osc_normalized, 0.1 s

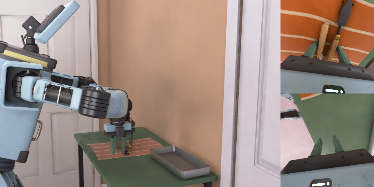R 404 -252 81, 0 0 -100, 100 0 0, 35. L 507 0 16, 0 -1 -100, -100 1 0, 64. Base. Camera 1 -1653 579, 34 93 -17, 94 -34 0

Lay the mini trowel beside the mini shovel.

[0.000, 0.000, 0.000, 0.000, 0.000, 0.000, 0.37, 0.000, -0.007, -0.002, 0.000, 0.000, 0.000, 0.53, 0.000, 0.000, 0.000]
